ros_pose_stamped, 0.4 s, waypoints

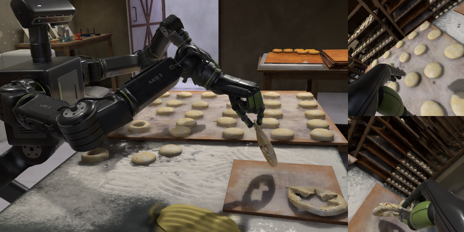R 678 -259 153, 33 -7 -94, 92 -21 33, 0, tips 14 36 125, 16 58 126, 7 44 69, -10 41 61, -21 40 55. L 531 184 165, 0 0 -100, -100 0 0, 96, tips 15 12 123, 21 -106 124, 4 -106 125, -13 -107 122, -28 -104 102. Base. Camera 582 -1096 439, -11 95 -31, 99 11 -4
right_pose: {position: {x: 0.6782, y: -0.2586, z: 0.1528}, orientation: {x: 0.769, y: 0.616, z: 0.107, w: 0.131}}
right_gripper: {position: 0.0000}
right_thumb: {thumb_x: 0.0143, thumb_y: 0.0362, thumb_z: 0.1246}
right_index: {index_x: 0.0157, index_y: 0.0583, index_z: 0.1257}
right_middle: {middle_x: 0.0067, middle_y: 0.0441, middle_z: 0.0685}
right_ring: {ring_x: -0.0098, ring_y: 0.0410, ring_z: 0.0608}
right_little: {little_x: -0.0213, little_y: 0.0403, little_z: 0.0546}
left_pose: {position: {x: 0.5310, y: 0.1839, z: 0.1654}, orientation: {x: 0.707, y: -0.707, z: -0.001, w: 0.000}}
left_gripper: {position: 0.0960}
left_thumb: {thumb_x: 0.0151, thumb_y: 0.0120, thumb_z: 0.1231}
left_index: {index_x: 0.0211, index_y: -0.1057, index_z: 0.1242}
left_middle: {middle_x: 0.0040, middle_y: -0.1062, middle_z: 0.1253}
left_ring: {ring_x: -0.0125, ring_y: -0.1069, ring_z: 0.1215}
left_little: {little_x: -0.0281, little_y: -0.1044, little_z: 0.1022}
base: {forward: 0.0000, left: 0.0000, turn_left: 0.000}

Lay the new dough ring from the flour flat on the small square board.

right_pose: {position: {x: 0.8227, y: -0.2663, z: 0.1320}, orientation: {x: 0.733, y: 0.632, z: 0.165, w: 0.188}}
right_thumb: {thumb_x: 0.0156, thumb_y: 0.0408, thumb_z: 0.1236}
right_index: {index_x: 0.0165, index_y: 0.0533, index_z: 0.1244}
right_middle: {middle_x: 0.0066, middle_y: 0.0440, middle_z: 0.0688}
right_ring: {ring_x: -0.0099, ring_y: 0.0407, ring_z: 0.0613}
right_little: {little_x: -0.0210, little_y: 0.0403, little_z: 0.0544}
left_pose: {position: {x: 0.5309, y: 0.1844, z: 0.1653}, orientation: {x: 0.707, y: -0.707, z: -0.001, w: 0.000}}
